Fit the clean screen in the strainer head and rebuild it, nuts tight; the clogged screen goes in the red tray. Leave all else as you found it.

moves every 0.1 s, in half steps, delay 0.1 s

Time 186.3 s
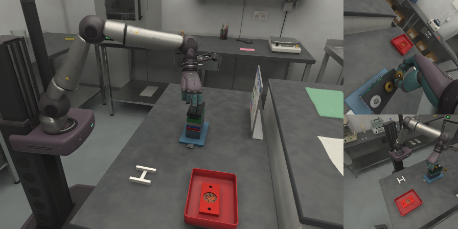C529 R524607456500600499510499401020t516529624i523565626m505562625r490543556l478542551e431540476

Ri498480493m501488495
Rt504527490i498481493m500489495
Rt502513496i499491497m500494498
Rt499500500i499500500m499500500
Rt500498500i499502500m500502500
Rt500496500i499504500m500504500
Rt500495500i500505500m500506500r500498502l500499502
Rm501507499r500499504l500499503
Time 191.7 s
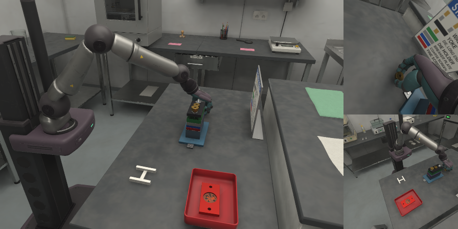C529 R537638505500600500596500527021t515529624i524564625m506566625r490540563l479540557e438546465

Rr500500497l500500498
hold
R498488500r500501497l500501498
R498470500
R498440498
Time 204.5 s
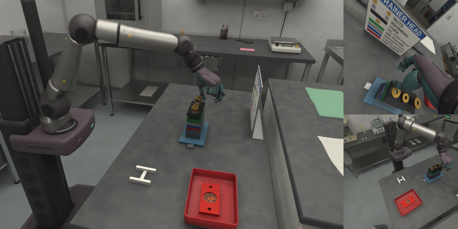C529 R540606474500600500597500475033t520528623i524575626m507575625r490540566l479539560e426538464

R456502483t493492501
R458502500t494486502
R470502519t497484502
R487500533t500485502
R506500537t503490501
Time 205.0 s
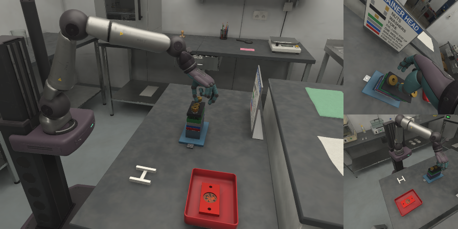C529 R533606472500600500597500475044t509517624i524575626m507575625r490540566l479539560e420535464

R522500537t505495501
R534500526t507500501
R539500514t507506501
R535500496t507511501
R524498478t504515500
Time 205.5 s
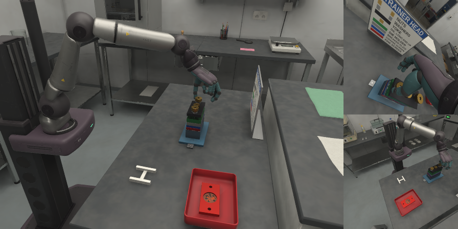C529 R538606478500600500597500475055t516506625i524575626m507575625r490540566l479539560e424537466

R508498465t500515499
R492496459500496500500
R486494462500466500500t494506499
R487490466500428502500t491501500e493510413
R480492480500394500500t489495501e498524381
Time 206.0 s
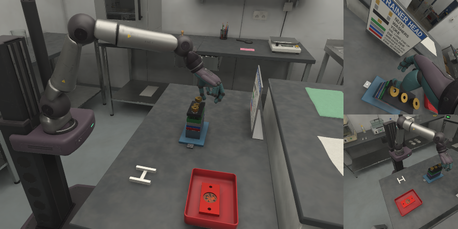C529 R540605472499600500599501490031t521529623i524575626m507575625r490540566l479539560e425538460

R466492496502374500500t491494501i500498500m500499500e504538366
R454496515502364498500t499500500e512552369
R445502528502360496500t502507499i500495499m499496499r500501498l500501498
R451506525504384496500t502498500i500498499m500497500r500501500l500501500
R468502515504426496500i500499500
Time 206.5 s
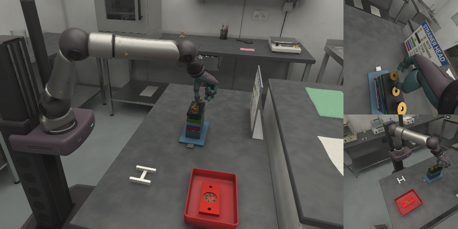C529 R532606475499600499571501571030t514526624i524571625m506572625r490540565l479540559e428548436

R483498506t501495501m500500501r500500501l500499501
hold
hold
hold
R498500500500502500500t500505500i500495500m500495500
R498500500500506500500
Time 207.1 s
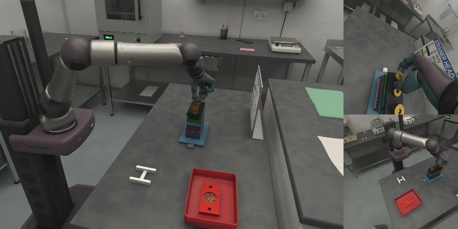C529 R530606476500600500559500580035t515522624i524572625m506572625r490540566l479539560e430550433

Rt500505500i500495500m500494500
Rt500505500i500495500m500494500
R496500500500502500500t500499500i500495500m500494500
R496502500500502500500i500499500m500497500
R494502497500504500500t501513496i499495498m500495497r500500499l500501499
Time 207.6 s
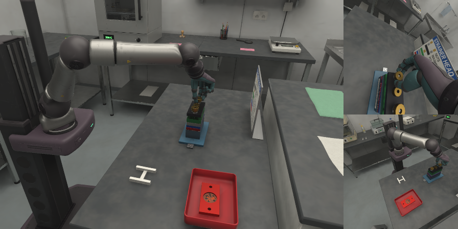C529 R530606476500600500561500579024t515526625i524565626m506564626r490540566l479539560e429550434

R494502497500514500500t502525493i498489496m500490495r500500497l501500497
R494502497500546500500t503531489i498485495m499486493l501500497
R494502499500582500500m499485493r500500497l501500497
R494502499500608500500r500500497l501500497
R496502500500620500500i497485495r500500497
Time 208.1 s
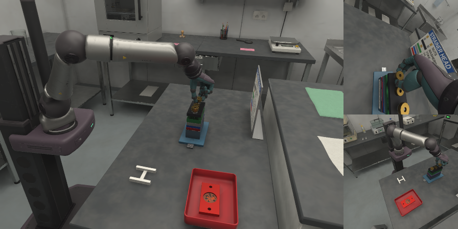C529 R529607476500600500581500558020t513529624i524564625m506564625r490540562l479539556e422541442

R496500500500620500500r500500497l500500498
R496500500500618500500
R496500500500606498500t506528490r500501497l500501498
R496500500498590498500
R496500500498576498500e512502556
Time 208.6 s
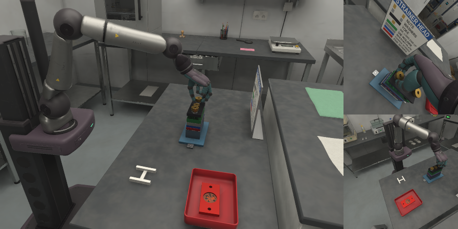C529 R529607476499600501598501483020t513529624i524564625m506564625r490541558l479540553e417533465

R496500500498570500500t506528489r499501499l500501499
R496500502498566500500
R496500502498566500500
R496500502500564500500r500501499l500501499
R498500502500564500500
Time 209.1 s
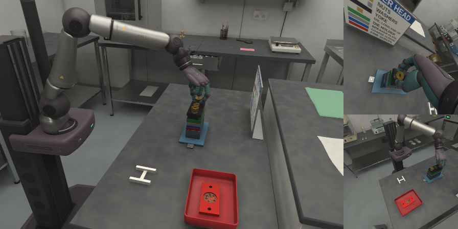C529 R529607476500600500582500443020t514530624i524564625m506564625r490542557l479541552e420534472

R498500502500564500500
R498500502500564502500
R498500502500564502500
R498500502500564500500
R498500502500564500500
